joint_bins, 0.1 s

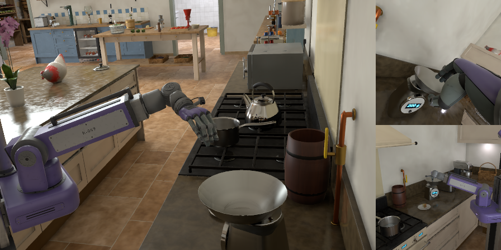R joints 24 106 17 -66 -76 72, 492 -403 1215, 1 -57 -82, -10 -82 57, 44, tips 16 16 122, 21 75 123, 4 75 123, -12 77 120, -27 79 107. Torso joints 681. Camera -102 -1290 1661, 47 81 -35, 85 -53 -7

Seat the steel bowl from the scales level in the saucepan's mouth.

134 124 131 128 134 127 111 127 128 128 128 128 128 128 128 128 128 128 128 128 126 129 128
